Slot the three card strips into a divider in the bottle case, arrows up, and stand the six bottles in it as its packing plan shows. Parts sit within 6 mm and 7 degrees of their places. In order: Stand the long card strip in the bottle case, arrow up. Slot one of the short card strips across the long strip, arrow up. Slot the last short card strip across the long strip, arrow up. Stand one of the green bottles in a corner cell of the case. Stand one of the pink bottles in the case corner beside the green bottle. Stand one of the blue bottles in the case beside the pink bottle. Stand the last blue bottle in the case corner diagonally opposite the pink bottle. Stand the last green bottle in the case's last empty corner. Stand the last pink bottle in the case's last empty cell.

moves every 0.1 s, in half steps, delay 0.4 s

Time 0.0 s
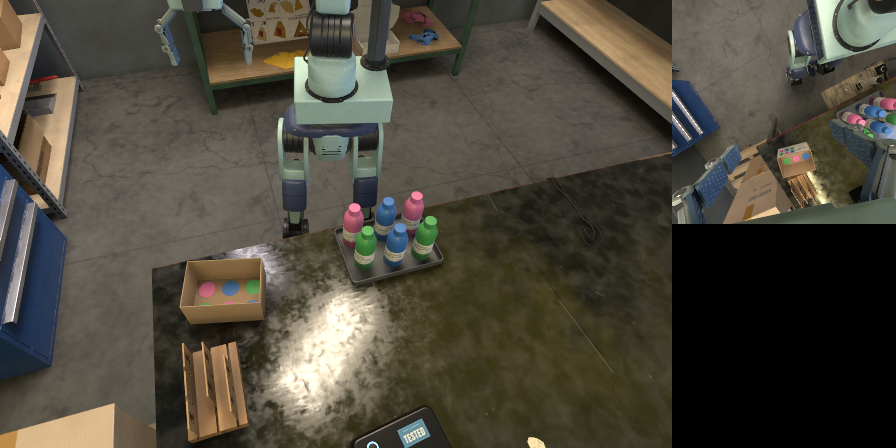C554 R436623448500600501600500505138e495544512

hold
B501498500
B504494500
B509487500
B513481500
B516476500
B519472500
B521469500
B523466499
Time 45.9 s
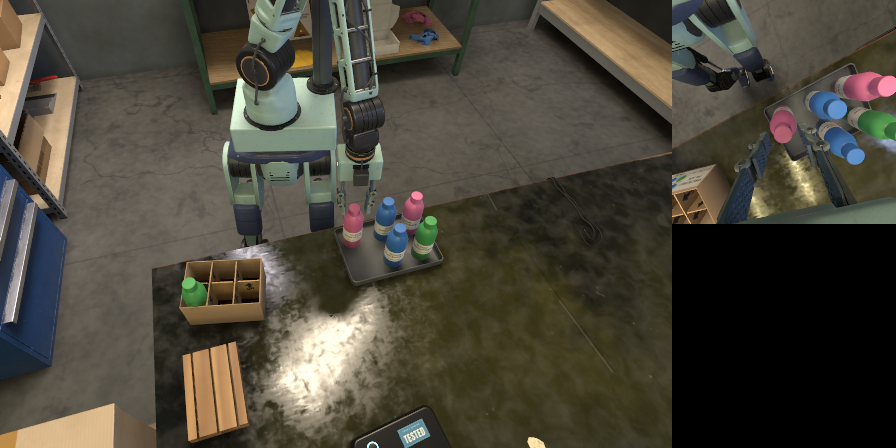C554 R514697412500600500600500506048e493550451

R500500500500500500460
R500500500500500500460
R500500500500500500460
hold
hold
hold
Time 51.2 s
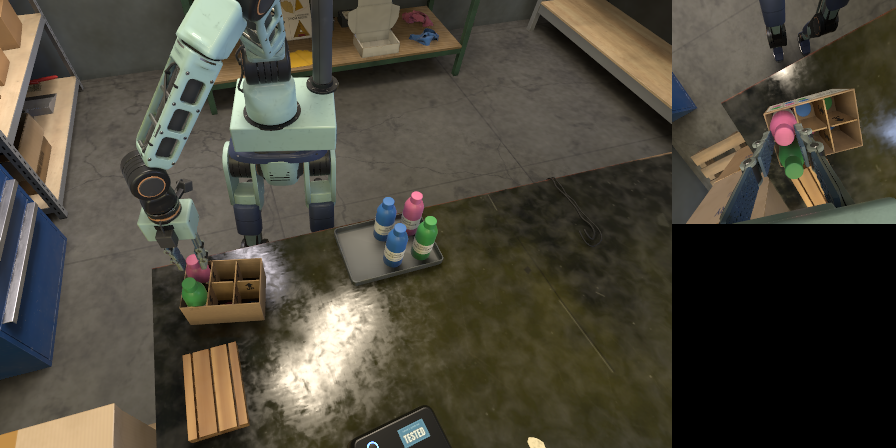C554 R420699373501600501600499506042e467565410

R511432504500500500505e524468545
R542428511e533458561
R576440515e541458570
R596460518e543464572
R605474520e538472567
R607484522e533478561
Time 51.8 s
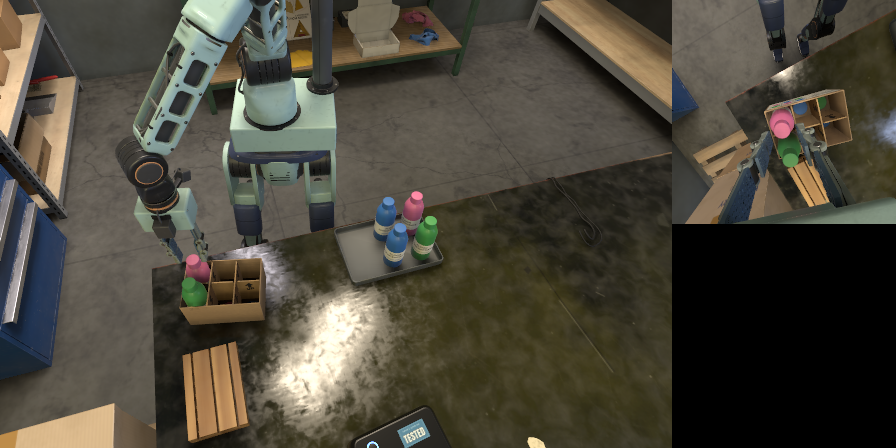C554 R422689374501600500600499506045e469561415

R607490522
R609494522
R609496522
R607500522
R607502522e528498534
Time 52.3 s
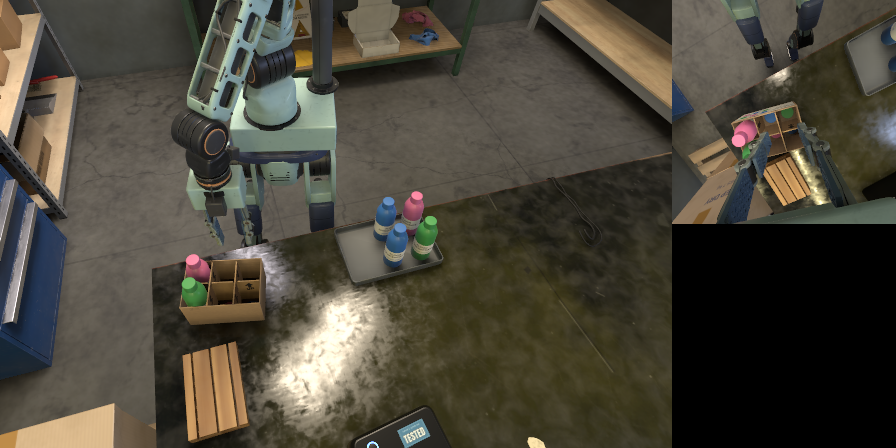C554 R449681379500600500600500506048e480552434

R607504522
R607504522
R607504520
R607506522
R610510524e546514518
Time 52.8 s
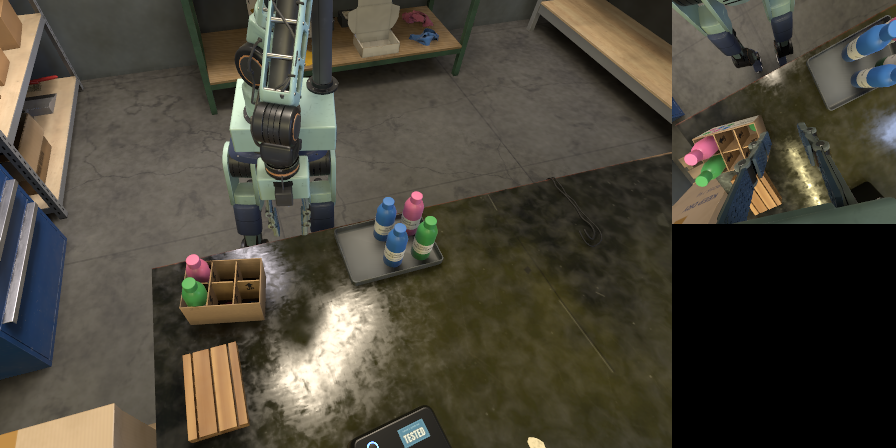C554 R479680385500600500600500506048e486549447

R607510522
R607510520
R607512520
R607516522
R601520521500500500500e553532515
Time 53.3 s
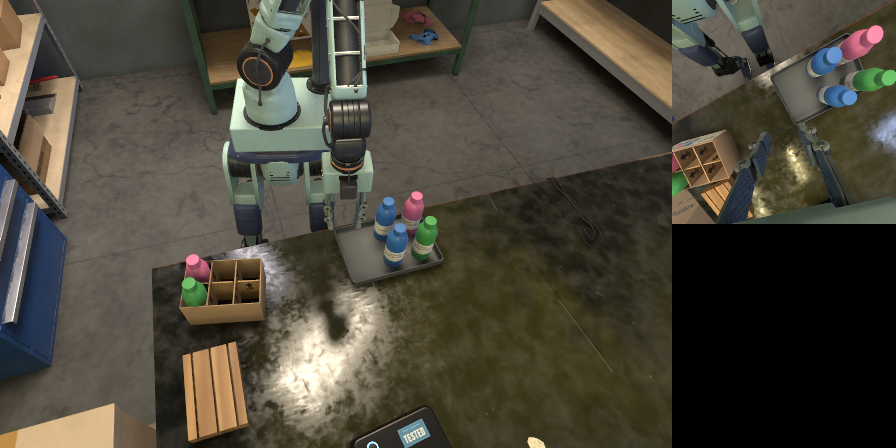C554 R509682391500600500600500506048e497551453

R576524515e546530510
R546526508e533524500
R519516503
hold
hold
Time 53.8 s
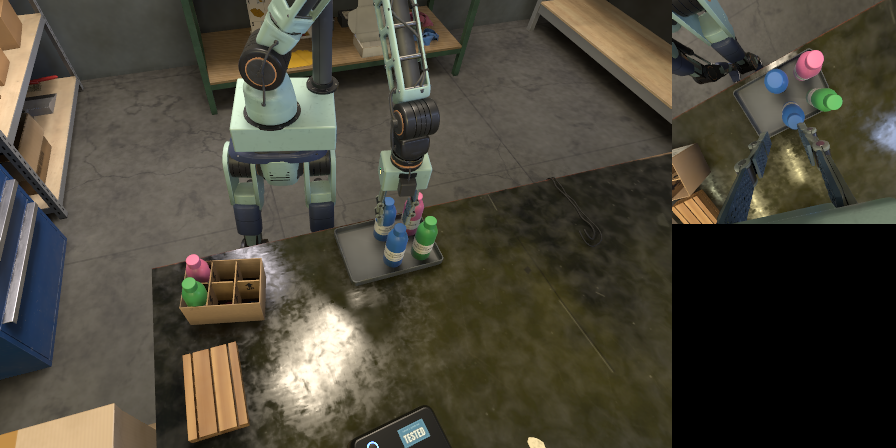C554 R537687396499600500600501506048e511558457

hold
R498522498
R497542496
R499544496
R500532498
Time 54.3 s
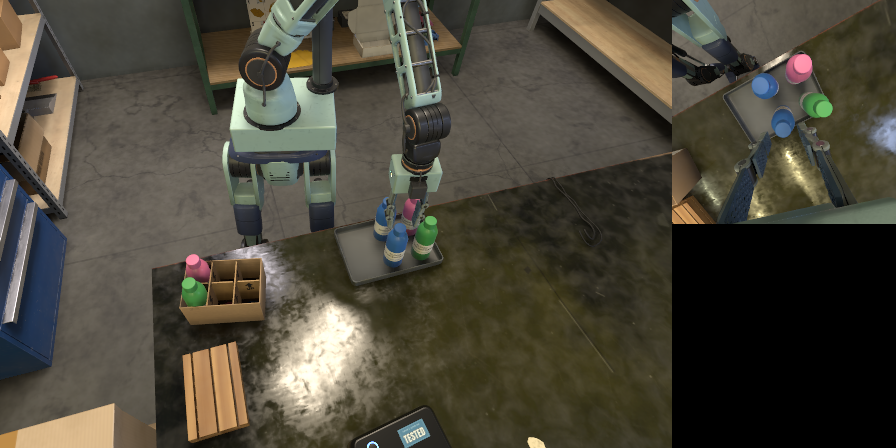C554 R541690397500600500600500506048e515562458

R498516500
hold
hold
R500498500500500500460
R500498500500500500460
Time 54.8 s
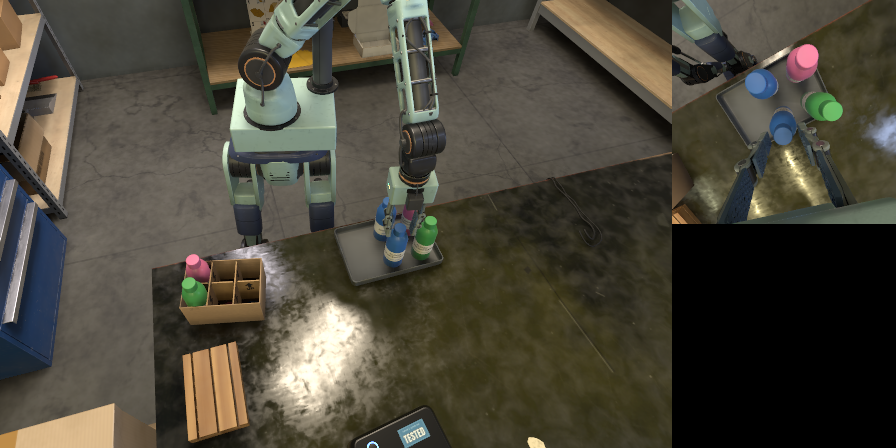C554 R541699396500600500600500506048e519565454

R502500500500500500460
R500500500500500500460
R500500500500500500470
hold
hold
hold
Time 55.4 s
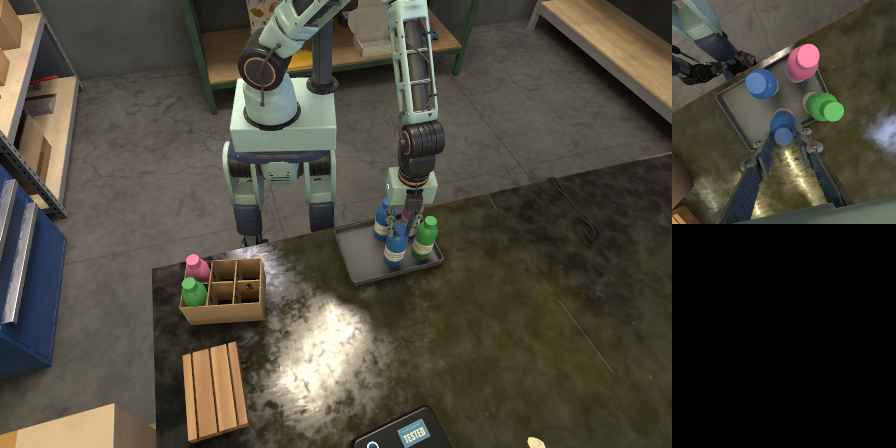C554 R541699396500600500600500506029e519565454

R500466500
R494432499
R473416495
R447418489e442456518
R426430484e437460511
R416444484e436464503
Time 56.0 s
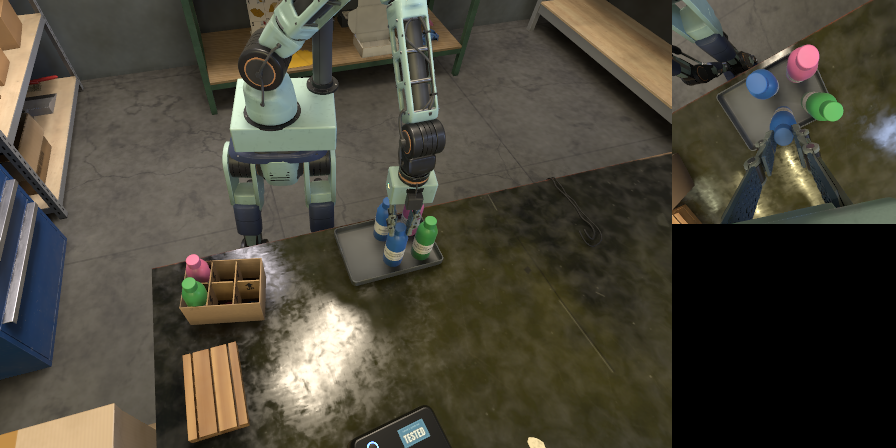C554 R541696396500600500600500506029e518564455

R409456481e437468499
R407460479e437472497
R405464480e437476497
R403466480e439480498
R401468479
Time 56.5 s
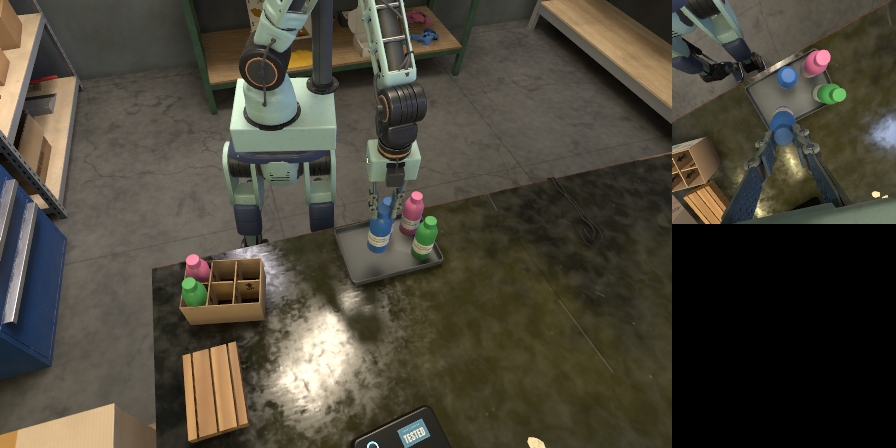C554 R526676393500600500600500506029e501552459

R403470478
R403474480
R403476480
R401476479
R399476477
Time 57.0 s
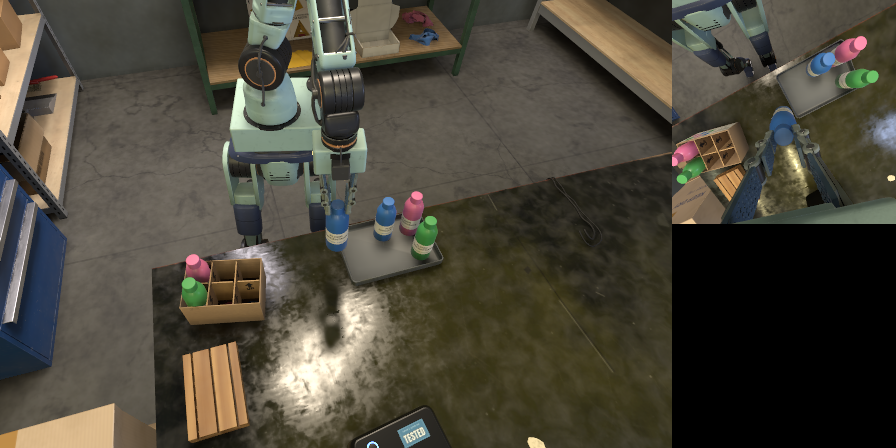C554 R499666388501600500600499506029e483546458

R399478477
R401480479e504502485
R401482479e512506478
R401484479e515508469
R403486478498500502500e515510459
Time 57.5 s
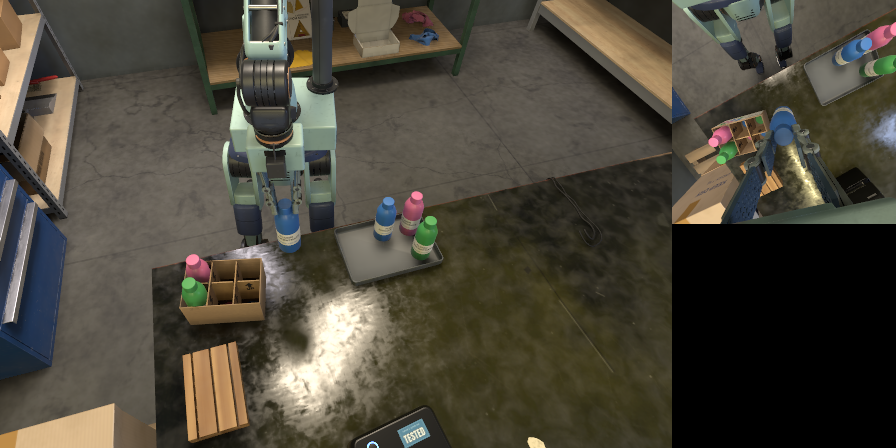C554 R472660383501600500600499506029e471544457

R409492479
R433504485
R460514493
R483512497
hold
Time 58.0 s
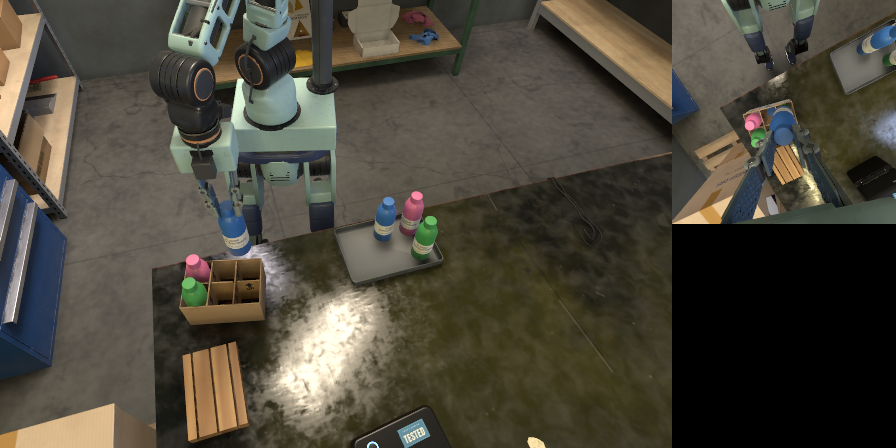C554 R445655377501600501600499506029e473545450

hold
hold
R502530498500500498500
R501562496
R501572496
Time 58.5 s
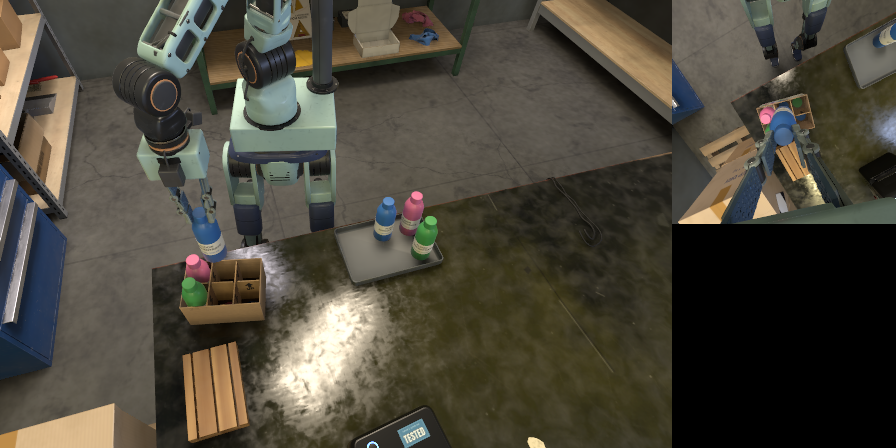C554 R434657375500600500600500506029e475548442

R500564500
R500552502
R500542500e509518468
R500548500e510522462
R502562500e503526457
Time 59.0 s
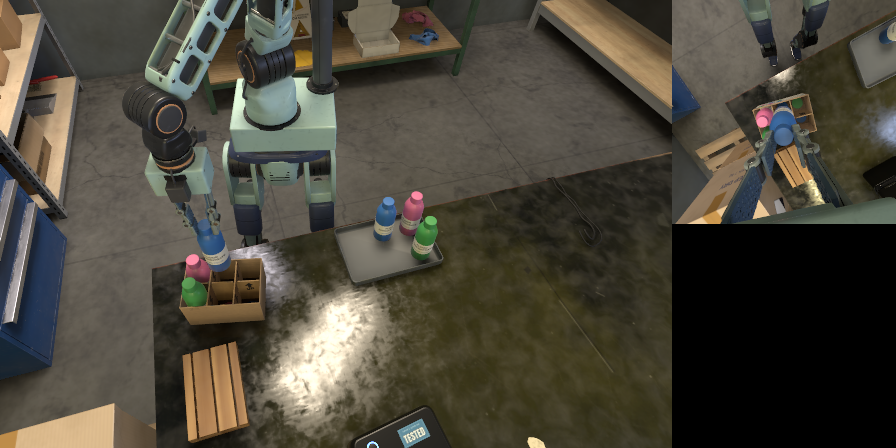C554 R435668374501600500600499506029e477551435

R500574500500500500500e497532450
R500578500
R500564500
R500540500500500500514
R500518502
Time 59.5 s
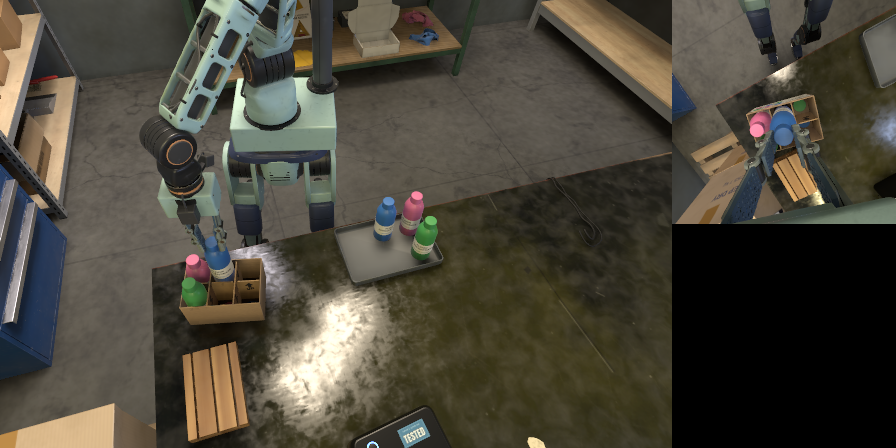C554 R435684374501600500600499506029e479556424

hold
R500500500
hold
hold
hold
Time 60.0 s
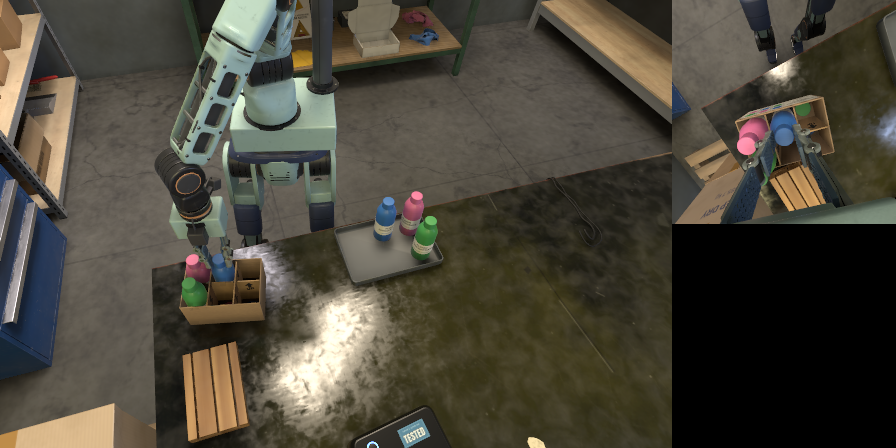C554 R435699375501600500600499506036e477563414

R502468502
R509440505500500500505
R538440518
R570454531e533464573
R590466539e534468579
R599476544e526470579
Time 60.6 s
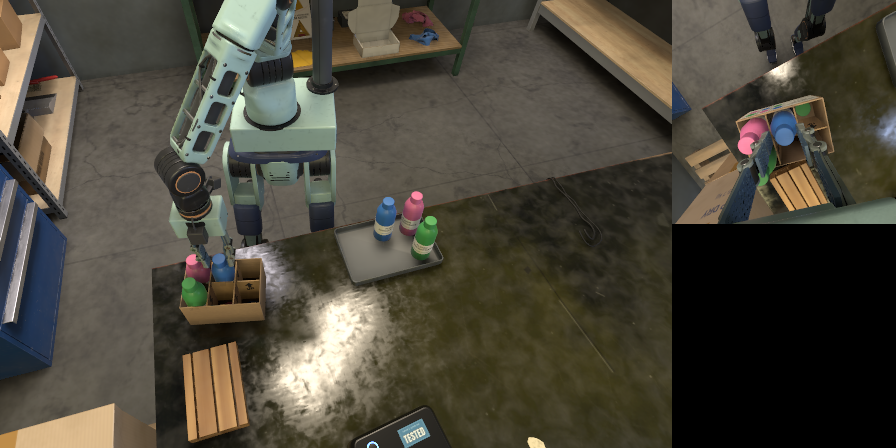C554 R435696374501600500600499506043e477561416

R601484545e517474576
R601488544
R601490543502500500500
R603492545
R601494543
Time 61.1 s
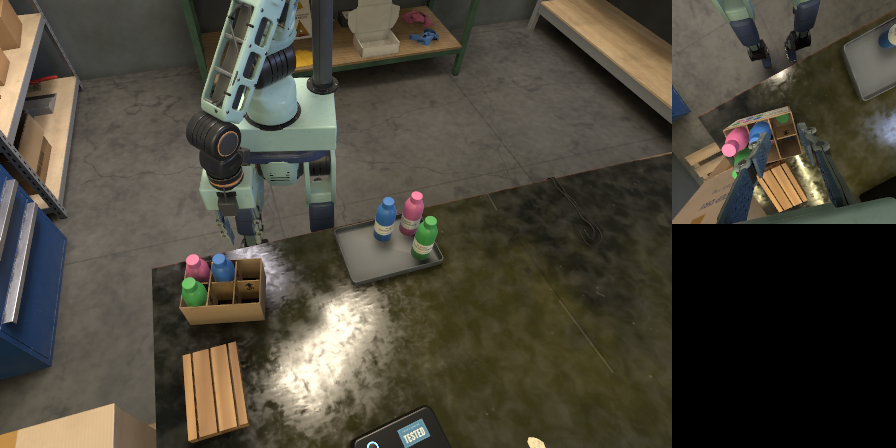C554 R454684383501600500600499506048e484552437

R603496543e508496545
R601498545e515500540
R601500545
R601502543
R601504544
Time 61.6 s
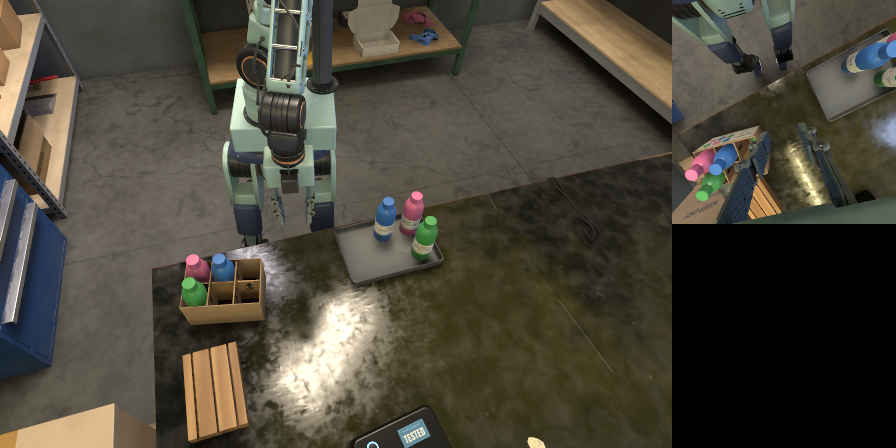C554 R481681394500600500600500506048e485547454

R603506545
R603508543e546518529
R599514544502500500500
R595522543
R568532529
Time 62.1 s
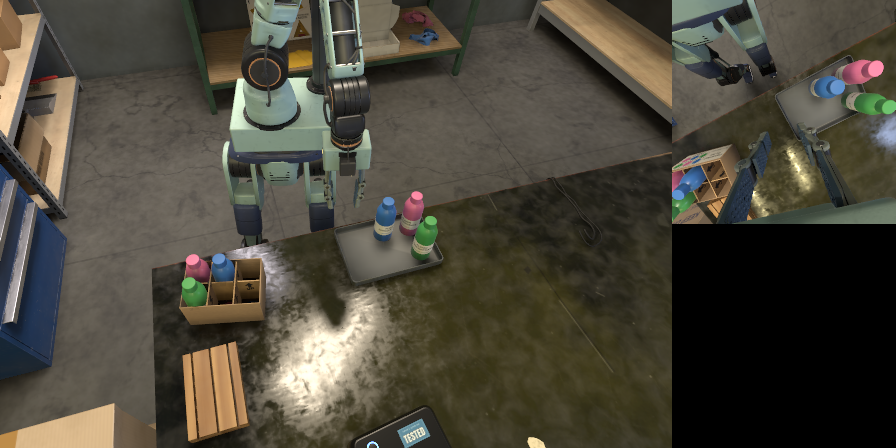C554 R509682406500600500600500506048e491548464

R539536516
R515522506
R504508501
hold
hold
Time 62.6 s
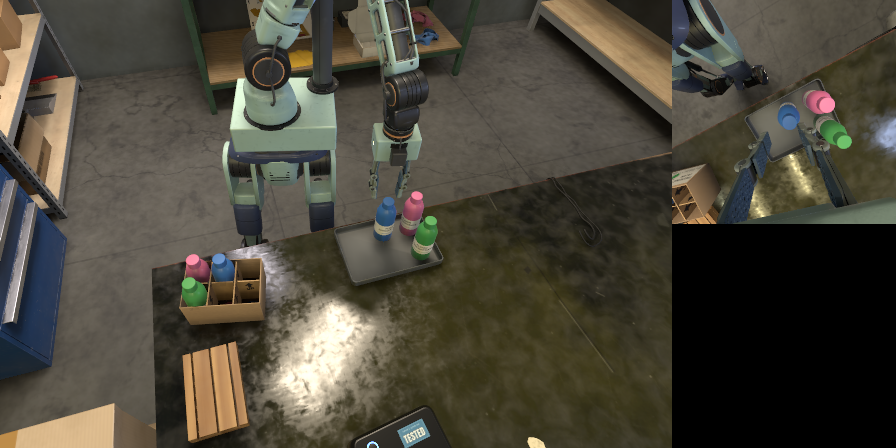C554 R534687417499600500600501506048e505554471

R500520498
R498540498
R500540498
R500528500
R500516500
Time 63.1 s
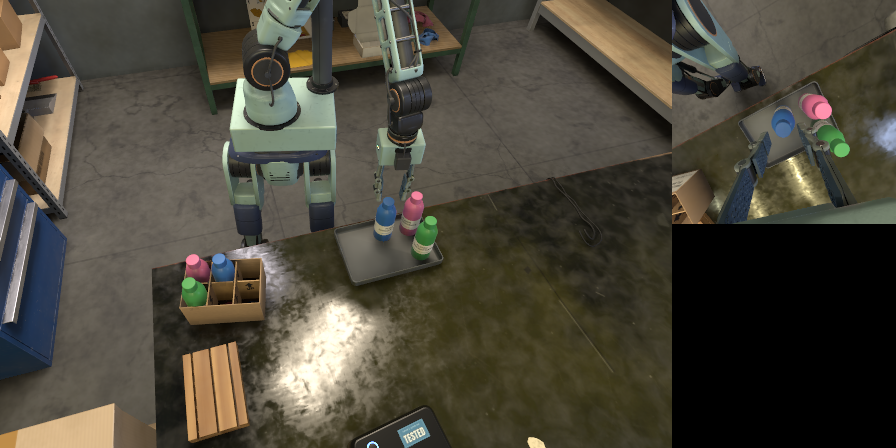C554 R536690418500600500600500506048e508556471

hold
hold
R500498500500500500460
R500500500500500500460
R500500500500500500460
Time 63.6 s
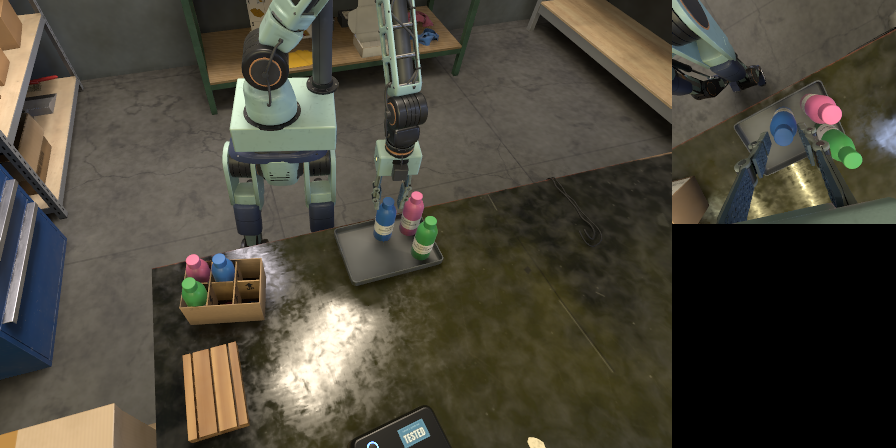C554 R535698417500600500600500506048e513559467

R500500500500500500460
R500500502500500500469
hold
hold
R500500500
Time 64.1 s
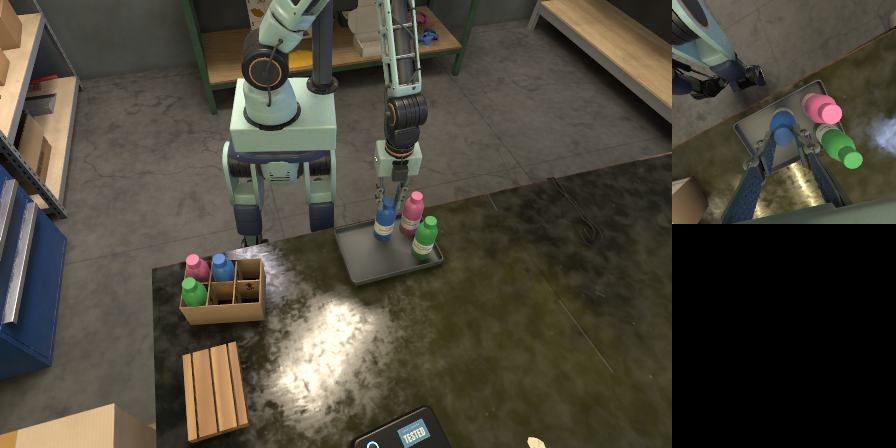C554 R535698417500600500600500506029e513559467

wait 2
R500464500e479484518
R495426497e452468527
R473412482e432460516
R450418466e425460499
R433430455e427464486
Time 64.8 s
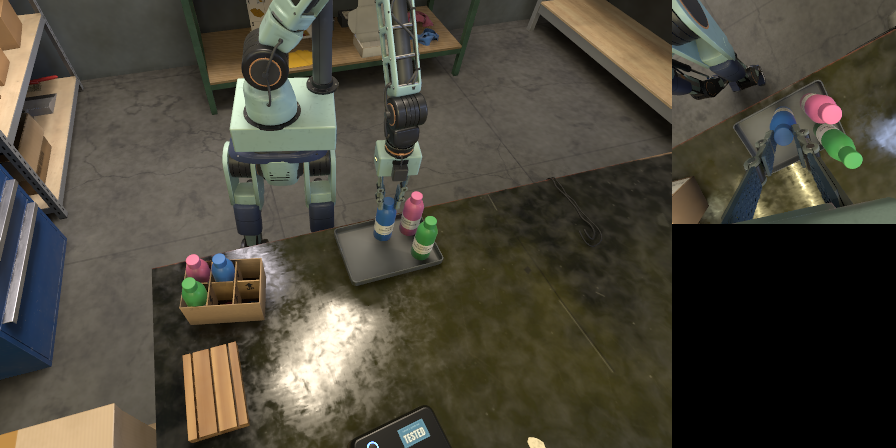C554 R535698418500600500600500506029e513559467

R424442448e434472481
R417452445e439478478
R415458444e446482479
R415462442e454488480
R415466442e462492480
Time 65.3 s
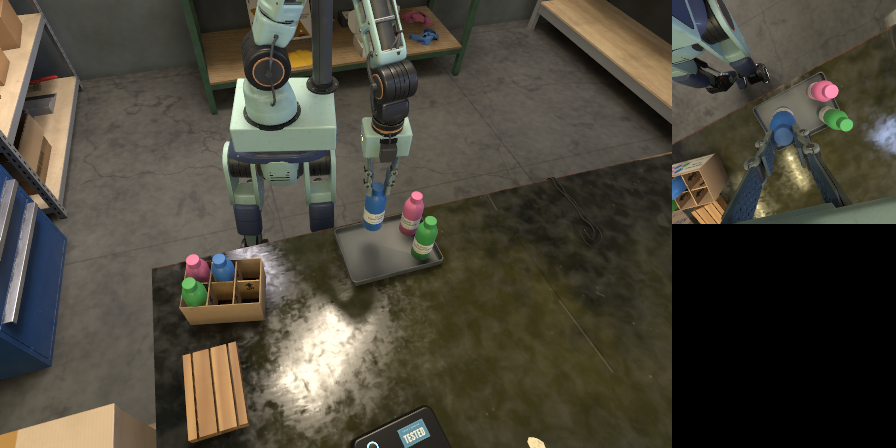C554 R524676410500600500600500506029e496549470

R413468440e470494481
R413470440498500500500e484498480
R413472442
R413474442
R413476440
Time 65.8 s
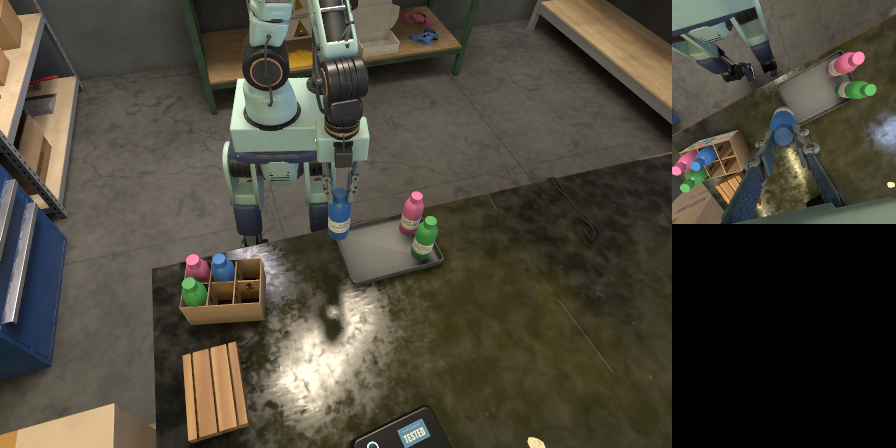C554 R501666395500600501600500506029e481545464

R414478440
R413480440
R413482440
R411484440
R415488444e511524433
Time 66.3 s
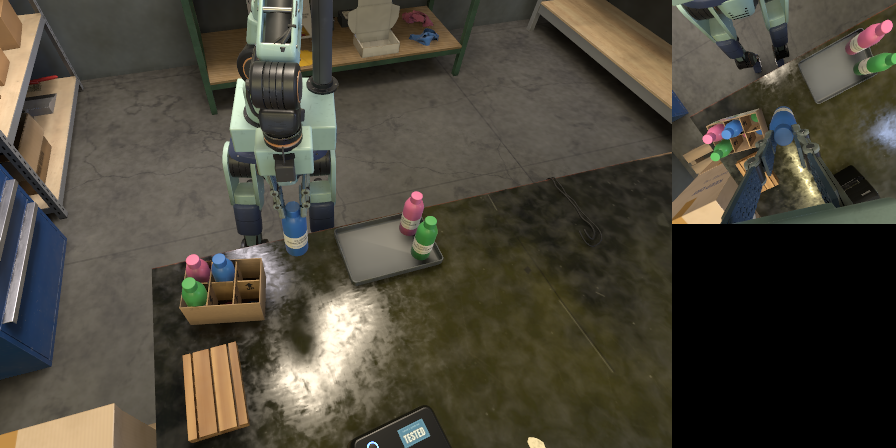C554 R477659379501600501600499506029e481546456

R438502458
R463514474
R484512491
hold
hold
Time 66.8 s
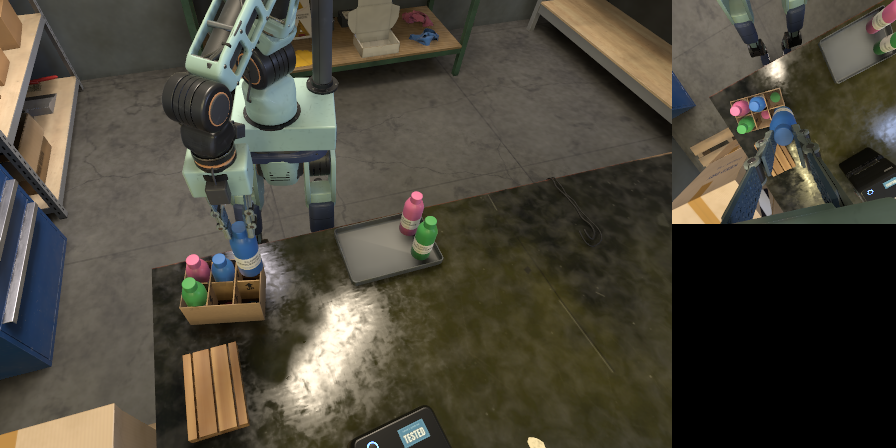C554 R453655363501600501600499506029e485551439

hold
R502530498
R501562496
R501572496
R500566500
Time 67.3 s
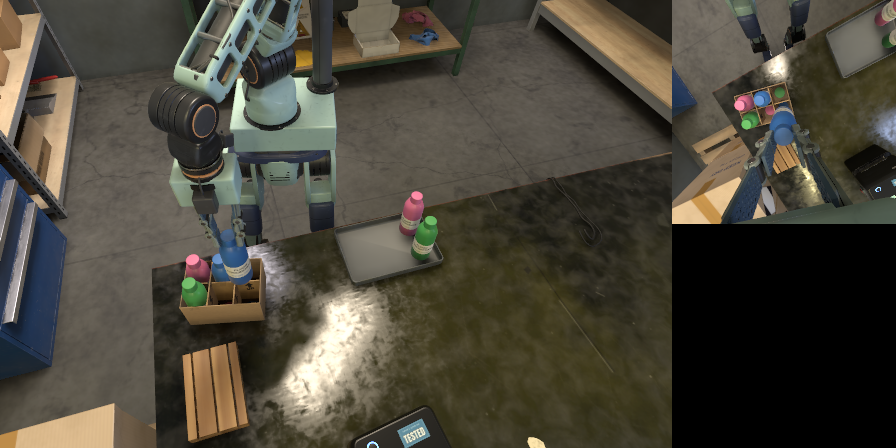C554 R450657361500600500600500506029e485553434

R500552502
R500542500e512518476
R500548500e511524472
R500564500
R500576500
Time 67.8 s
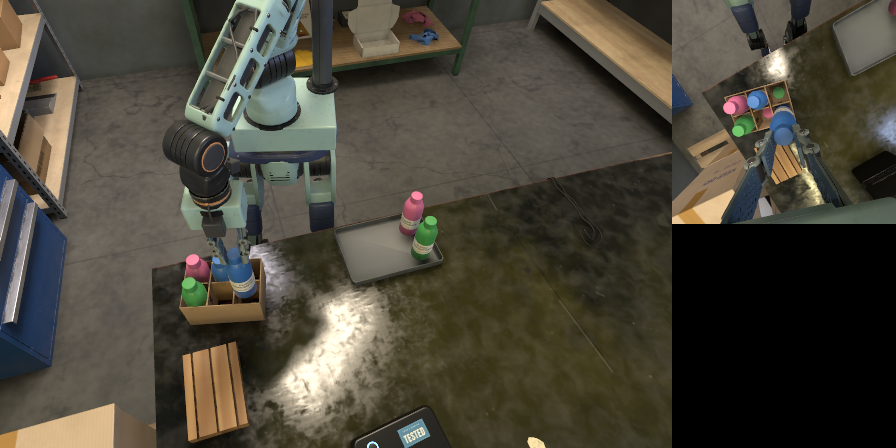C554 R450673361500600501600500506029e487557427

R500576500
R500562500
R500542500500500500514
R500518500
hold
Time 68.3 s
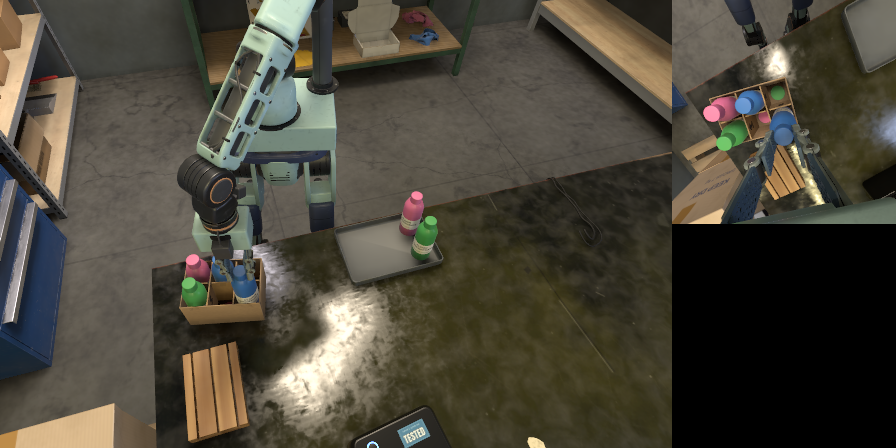C554 R450691361500600501600500506029e489564418

hold
hold
hold
R502466502
R509434505500500500505e511470541
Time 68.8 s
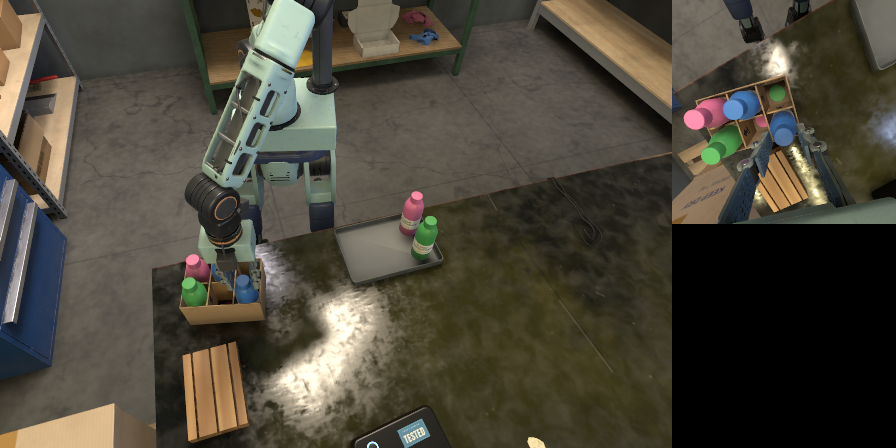C554 R450699360500600501600500506043e488569412

R537430516
R568442527
R585458534
R594472537
R598484538e531484560
R598490538e532490555
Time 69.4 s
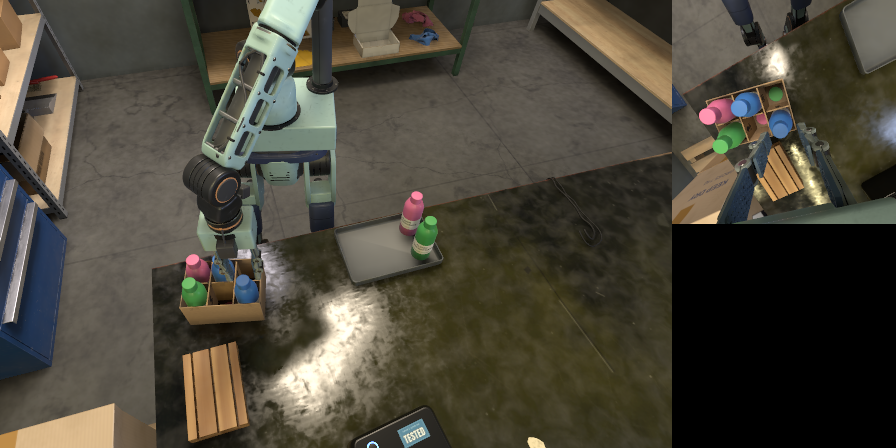C554 R454688362500600500600500506048e490563420

R600496540
R598498538
R598500538
R600500540
R598502538e529508538
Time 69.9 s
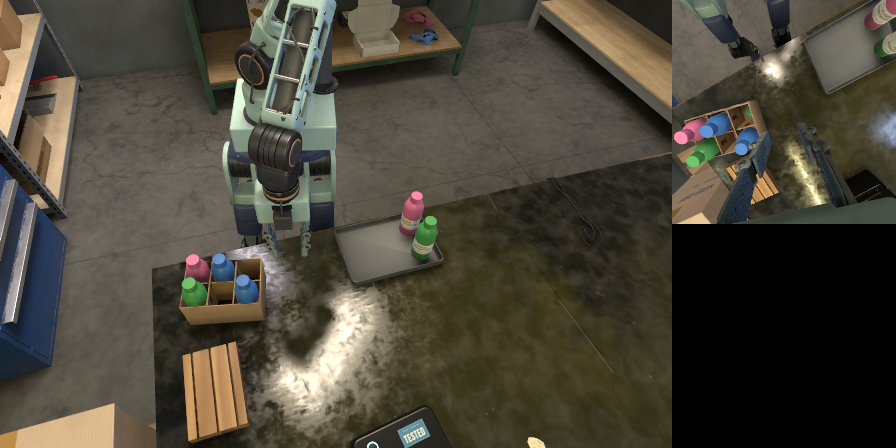C554 R479680371500600500600500506048e498556439

R600504538e534512535
R600508538e532512533
R598508540e529514529
R598508540e531518529
R598510538e533520527
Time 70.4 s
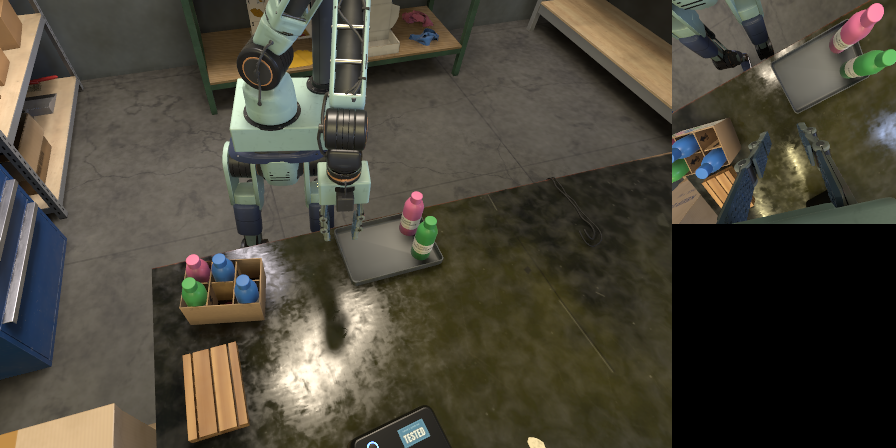C554 R507680382500600500600500506048e505556451

R598512538e535524524
R598514538e537526524
R598516538502498498500e538530522
R593518535
R565522525
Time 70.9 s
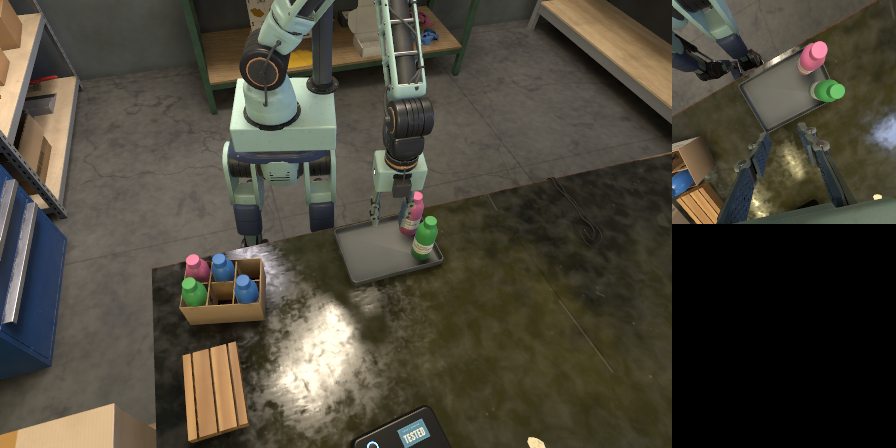C554 R534682392499600500600501506048e514560460

R539526516
R517518505
hold
hold
hold
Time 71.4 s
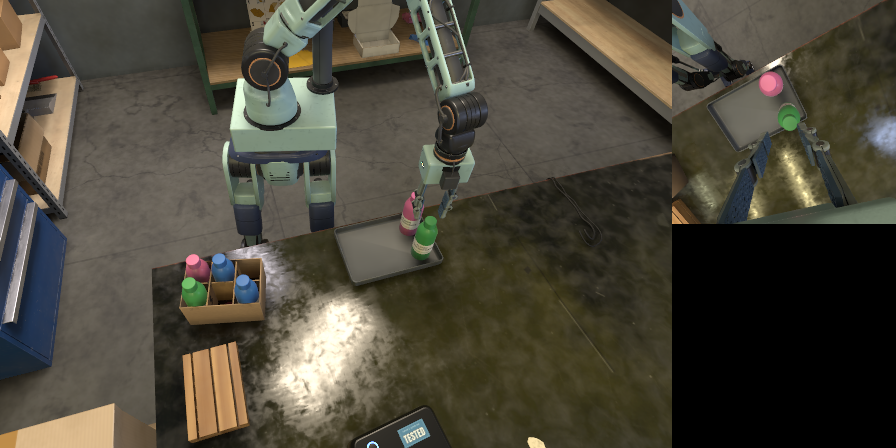C554 R558687401500600500600500506048e524569466

R500522500
R500542500
R500542500
R498530500
R500516500
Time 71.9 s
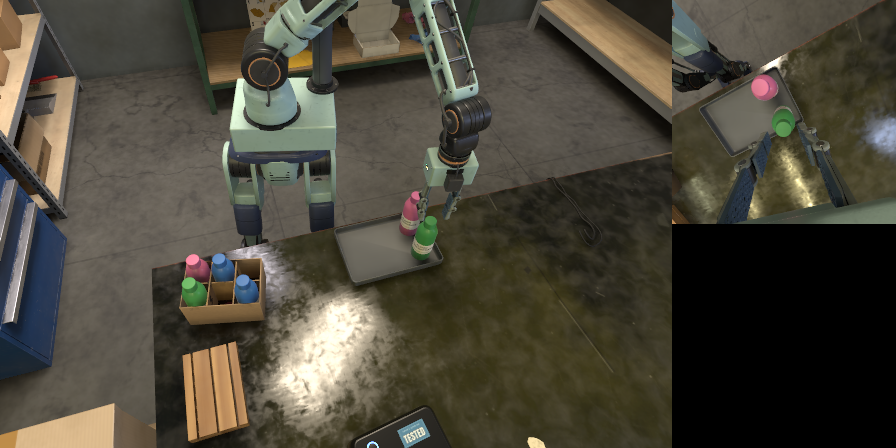C554 R561690402500600500600500506048e526570466

R500504500
hold
R500498500500500500460
R500500500500500500460
R500500500500500500460
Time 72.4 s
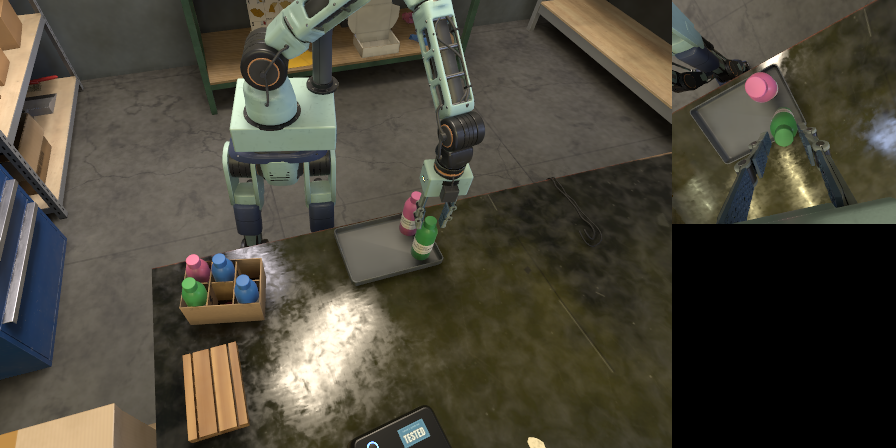C554 R561698402500600500600500506048e529574464

R500500500500500500464
hold
hold
hold
hold
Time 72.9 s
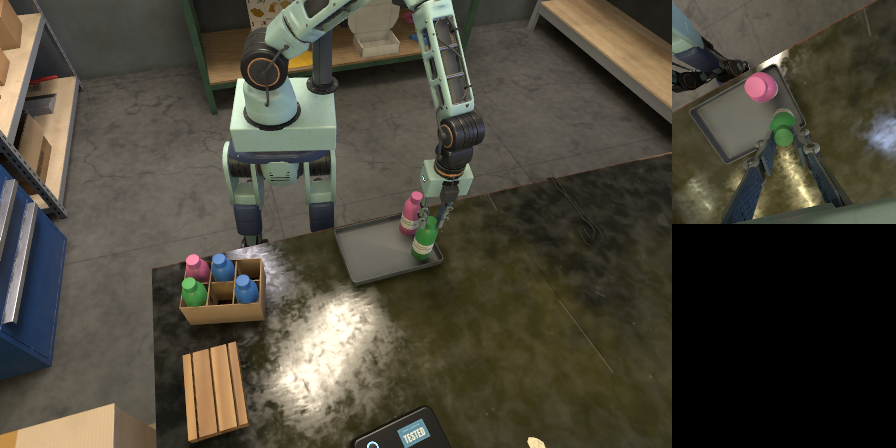C554 R561698402500600500600500506029e529574464

R498464500
R494428499e471468521
R470412493
R443418486
R419432479
R409444477
R405456478e445462497
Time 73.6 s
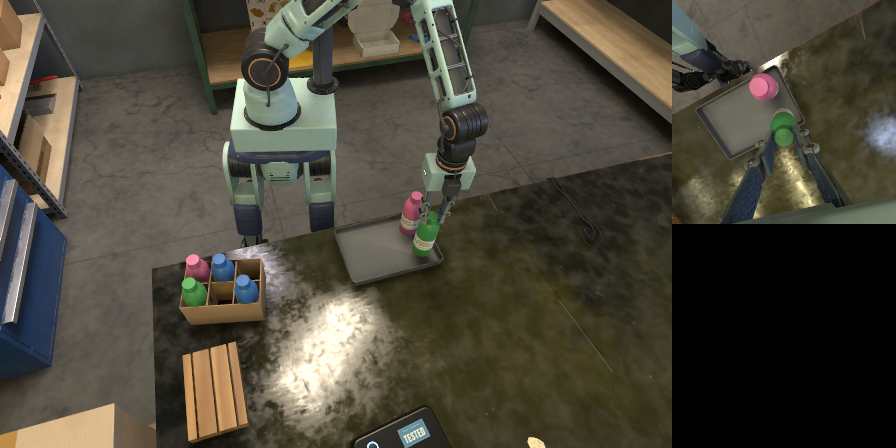C554 R560691402500600500600500506029e526570466

R403460476
R401464477
R400468475
R398470475
R398472475e446478493
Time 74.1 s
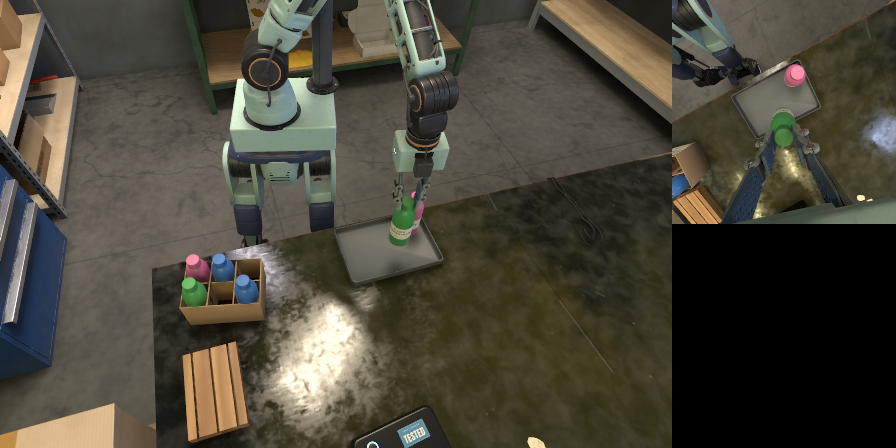C554 R539673397501600500600499506029e509557466

R398472475e450482494
R396474475498500502500
R396476475
R398478475
R398478473
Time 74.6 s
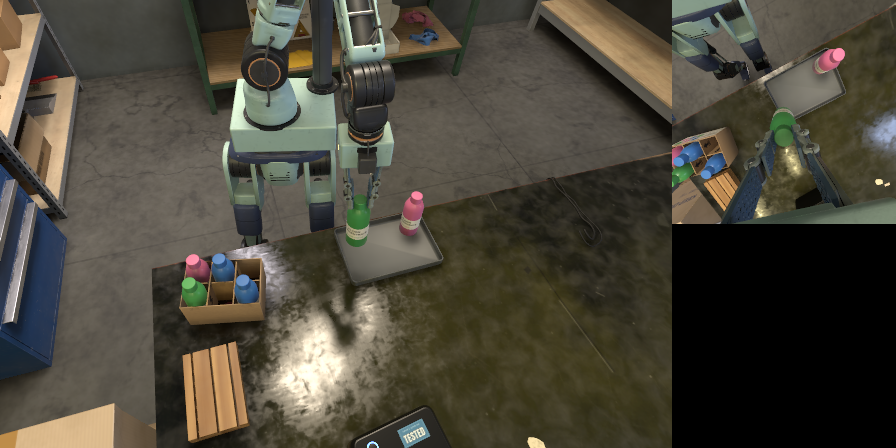C554 R511665391501600501600499506029e492548463

R396480473
R398482475e491500483
R398484475
R400488475
R402492474
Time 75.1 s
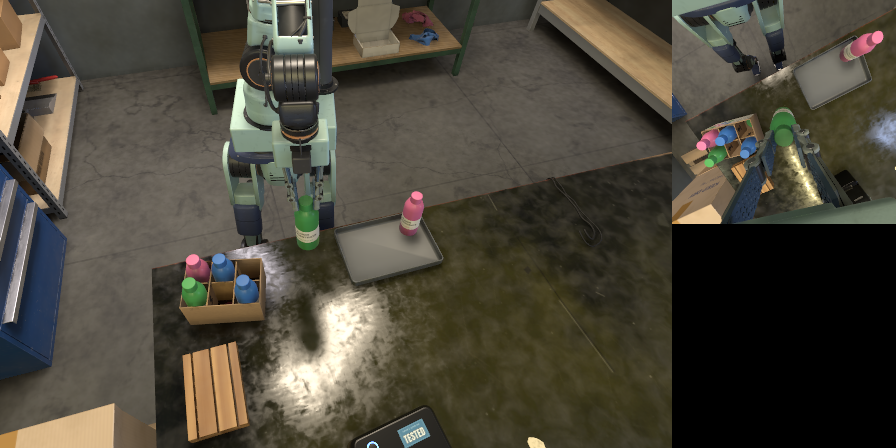C554 R483658384501600500600499506029e477544460

R428504480
R459514489
R483510497
R496502499
hold
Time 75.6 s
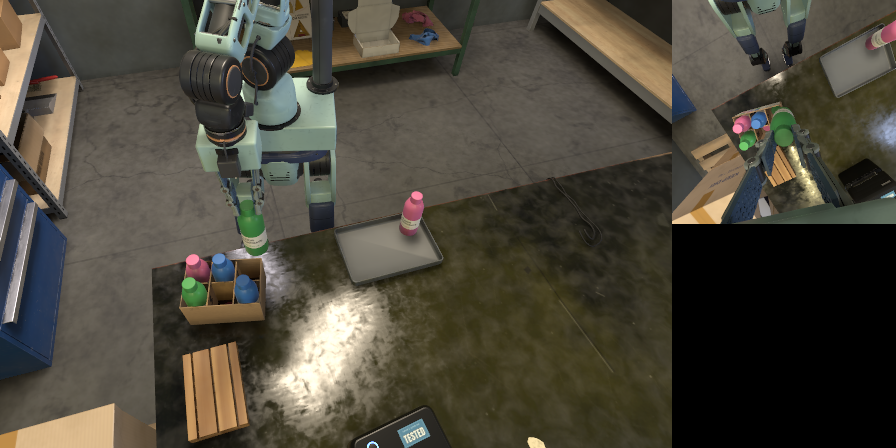C554 R454655378501600501600499506029e476545452

hold
hold
R502530500
R504562499502500498500
R502572498
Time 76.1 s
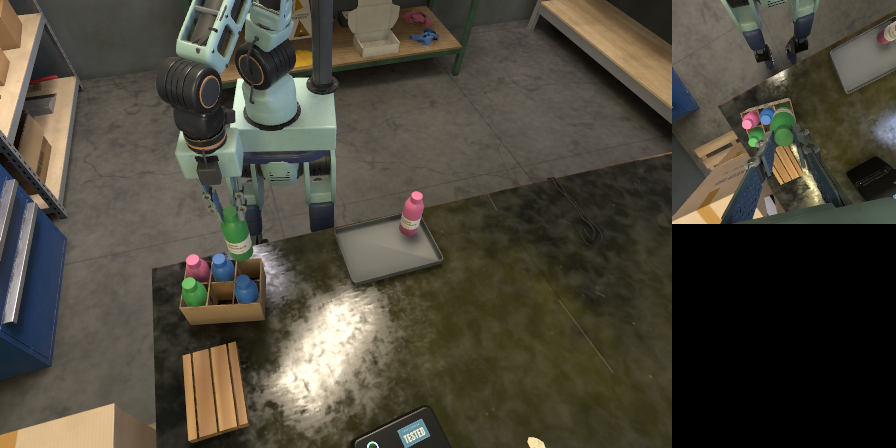C554 R449657376500600501600500506029e478547448

R500568498e526524451
R500552502
R500540502
R500546500
R500562498
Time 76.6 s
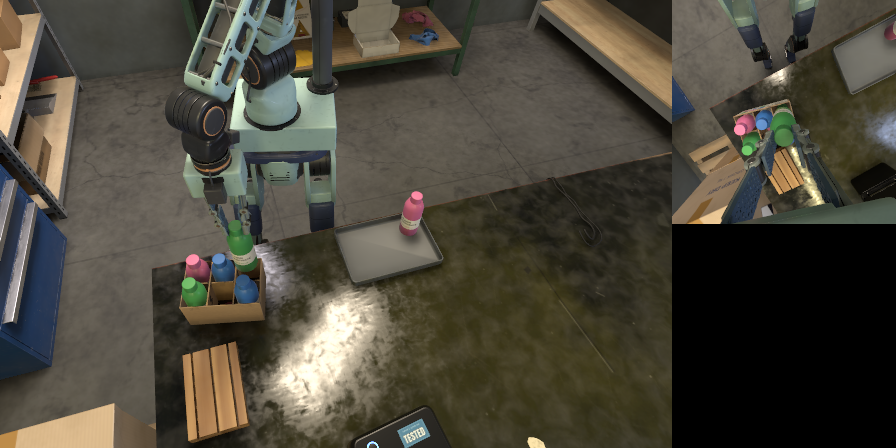C554 R449670376501600502600498506029e482550440

R502576498
R500578500
R500562502e504530455
R500540502500500498514e503520471
R500518502
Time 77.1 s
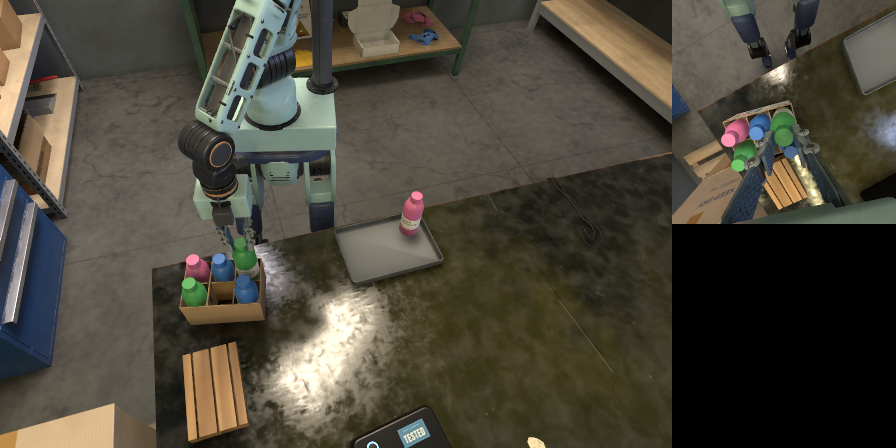C554 R449686376501600501600499506029e486555430

R500504500
hold
R500500500
hold
hold
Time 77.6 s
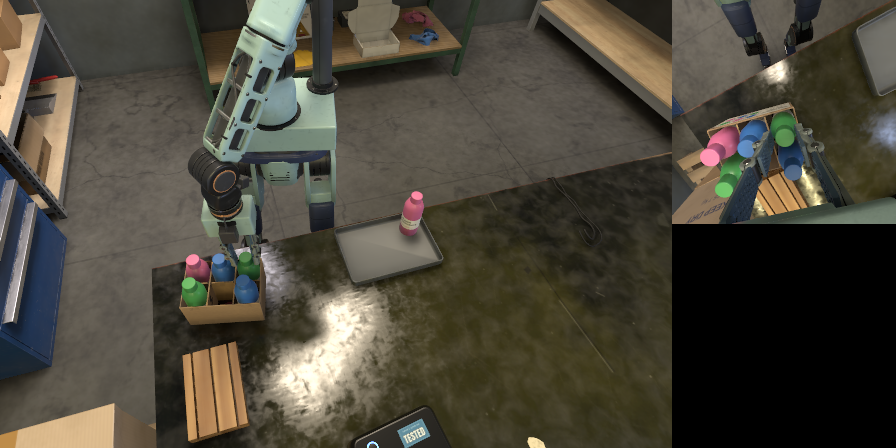C554 R449699376502600501600498506042e486562419

R500470500
R507444503500500502505
R535442516
R564452530
R582466539e519470576
R590476541e519476574
R595484543e514482569
